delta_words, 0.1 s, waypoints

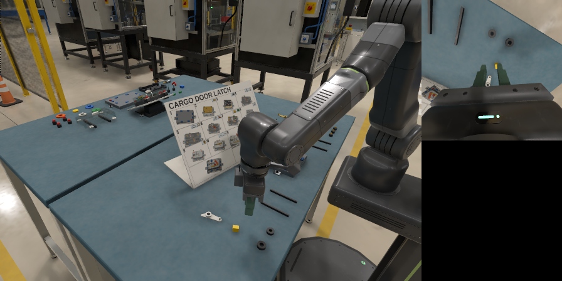R 112 467 442, 1 100 1, -13 1 -99, 24. Base. Camera 553, 1 52 86, 100 -2 0

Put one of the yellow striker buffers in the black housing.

R left 8 down 24 near 12 ccw 1 B500500500
